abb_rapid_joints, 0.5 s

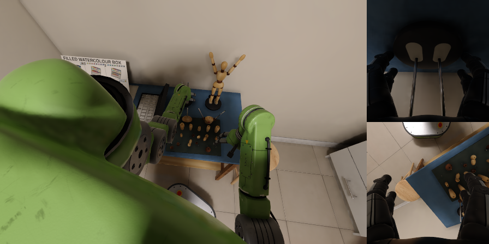R joints -34 -24 71 70 106 164 49, 388 6 976, 0 0 -100, 0 100 0, 126, tips 18 -74 147, 18 74 147, -18 74 147, -18 -74 147. L joints 23 24 6 48 7 -51 -66, 641 451 765, 48 28 -83, -50 86 0, 121, tips 18 67 147, 18 -69 147, -18 -69 147, -18 69 147. Torso joints 771. Base. Head 37 60. Camera 86 42 1601, 40 30 -87, 61 -80 0
T_ROB_R: MoveAbsJ [-33.5,-23.6,71.3,70.4,105.6,164.1,49.1], vmax, fine, tool0;
T_ROB_R: g_MoveTo 126.1;
T_ROB_R: Set_thumb [18.4,-73.8,146.7];
T_ROB_R: Set_index [18.4,73.6,146.7];
T_ROB_R: Set_middle [-18.4,73.6,146.7];
T_ROB_R: Set_ring [-18.4,-73.6,146.7];
T_ROB_L: MoveAbsJ [22.5,24.3,5.5,47.8,7.2,-51.4,-65.7], vmax, fine, tool0;
T_ROB_L: g_MoveTo 120.6;
T_ROB_L: Set_thumb [18.4,67.4,146.6];
T_ROB_L: Set_index [18.4,-69.2,146.8];
T_ROB_L: Set_middle [-18.4,-69.2,146.8];
T_ROB_L: Set_ring [-18.4,69.2,146.8];
Set_torso [770.9];
Set_base [0.0,0.0,0.0];
Set_head [37.3,60.0];

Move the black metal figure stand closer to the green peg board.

T_ROB_L: g_MoveTo 116.1;
T_ROB_L: Set_thumb [18.4,67.8,146.5];
T_ROB_L: Set_index [18.4,-64.3,146.5];
T_ROB_L: Set_middle [-18.4,-57.3,146.6];
T_ROB_L: Set_ring [-18.4,57.3,146.6];
